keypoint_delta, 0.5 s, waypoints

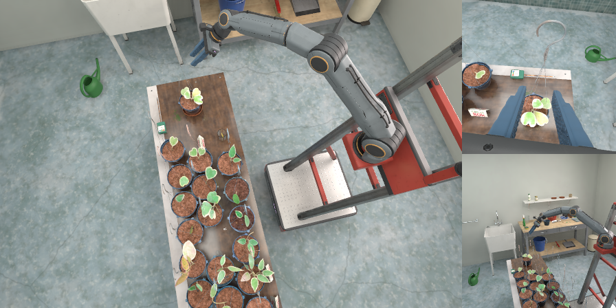R -185 1064 819, -65 76 -9, -14 1 99, 42. Camera 1543, -1 95 31, 100 1 0

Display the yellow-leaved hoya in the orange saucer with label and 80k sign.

R559639450529543557569510600
